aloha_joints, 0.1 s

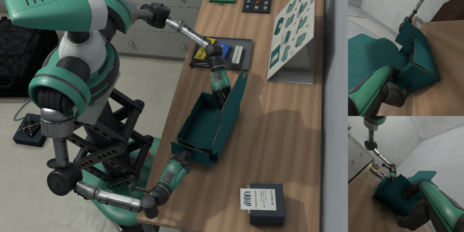R joints 4 33 5 94 118 -75 -90, 445 -204 72, 28 70 -66, 13 65 75, 49, tips 15 13 124, 23 76 125, 6 79 125, -10 40 66, -21 39 59. L joints 33 51 -40 99 97 -43 -73, 515 132 32, 37 -25 -89, -13 94 -32, 4, tips 17 -47 118, 24 -62 125, 6 -69 126, -9 -42 55, -22 -42 51. Torso joints 250. Base. Camera 744 -859 1290, -26 56 -79, 95 29 -11
[0.580, 0.888, -0.705, 1.731, 1.691, -0.751, -1.280, 0.04, 0.017, -0.047, 0.118, 0.024, -0.062, 0.125, 0.006, -0.069, 0.126, -0.009, -0.042, 0.055, -0.022, -0.042, 0.051, 0.078, 0.584, 0.090, 1.642, 2.060, -1.308, -1.567, 0.51, 0.015, 0.013, 0.124, 0.023, 0.076, 0.125, 0.006, 0.079, 0.125, -0.010, 0.040, 0.066, -0.021, 0.039, 0.059, 0.250, 0.000, 0.000, 0.000]

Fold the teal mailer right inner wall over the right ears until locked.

[0.582, 0.888, -0.711, 1.735, 1.672, -0.742, -1.265, 0.00, 0.026, -0.071, 0.103, 0.021, -0.046, 0.119, 0.005, -0.045, 0.115, -0.011, -0.043, 0.056, -0.022, -0.042, 0.051, 0.104, 0.494, 0.043, 1.657, 2.065, -1.263, -1.573, 0.55, 0.015, 0.013, 0.124, 0.024, 0.080, 0.125, 0.006, 0.081, 0.125, -0.010, 0.040, 0.066, -0.021, 0.039, 0.059, 0.250, 0.000, 0.000, 0.000]
